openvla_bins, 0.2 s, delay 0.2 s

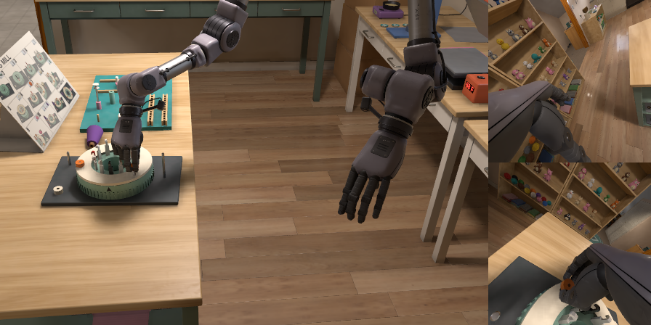R -312 7 1508, -4 84 54, -4 54 -84, 17, tips 15 30 125, 22 62 125, 5 62 125, -12 43 56, -28 40 51. L 232 68 1039, -3 84 55, 62 -41 66, 96, tips 15 12 123, 26 -105 124, 5 -106 125, -16 -106 122, -40 -102 103. Base. Camera 947, 3 -84 -55

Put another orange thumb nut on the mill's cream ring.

128 132 130 128 128 128 7 128 128 128 128 128 128 128 128 128 128 128 128 128 128 128 128 128 128 128 128 128 255 128 128 128 128 128 128 128 128 128 128 128 128 128 128 128 128 128 128
